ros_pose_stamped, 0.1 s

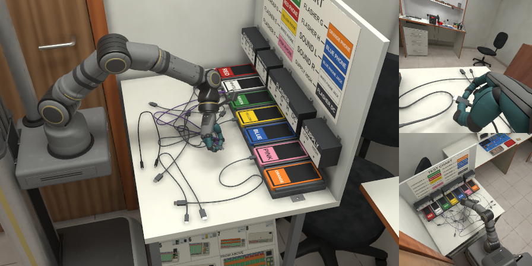R 511 -171 878, 34 -36 -87, -71 -70 1, 2, tips 16 28 90, 17 48 92, 6 38 52. Base. Camera 253 -1092 1760, 16 74 -65, 97 -22 -1
pose: {position: {x: 0.5112, y: -0.1708, z: 0.8778}, orientation: {x: 0.893, y: -0.371, z: 0.231, w: 0.104}}
gripper: {position: 0.0024}
thumb: {thumb_x: 0.0158, thumb_y: 0.0276, thumb_z: 0.0903}
index: {index_x: 0.0167, index_y: 0.0476, index_z: 0.0916}
middle: {middle_x: 0.0057, middle_y: 0.0376, middle_z: 0.0524}
base: {forward: 0.0000, left: 0.0000, turn_left: 0.000}

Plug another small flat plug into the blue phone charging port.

pose: {position: {x: 0.5264, y: -0.1375, z: 0.8805}, orientation: {x: 0.933, y: -0.259, z: 0.238, w: 0.074}}
gripper: {position: 0.0004}
thumb: {thumb_x: 0.0179, thumb_y: 0.0415, thumb_z: 0.0823}
index: {index_x: 0.0187, index_y: 0.0336, index_z: 0.0826}
middle: {middle_x: 0.0057, middle_y: 0.0371, middle_z: 0.0528}
